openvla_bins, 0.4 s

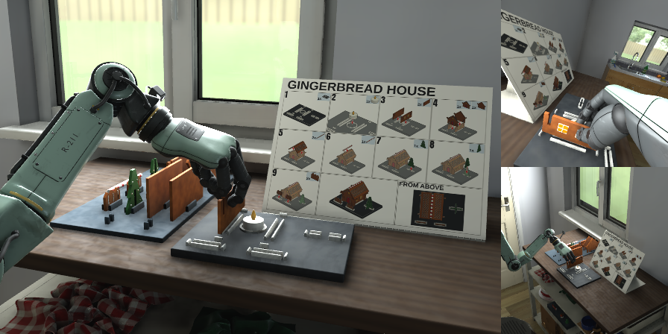R -40 47 844, 27 82 51, 92 -6 -39, 1, tips 19 46 148, 30 66 150, 7 67 149, -13 52 67. Base. Camera 351, 2 -96 -26

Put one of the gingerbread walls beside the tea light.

128 135 129 128 128 128 0 128 128 128 128 128 128 128 128 128 128 128 128 128 128 128
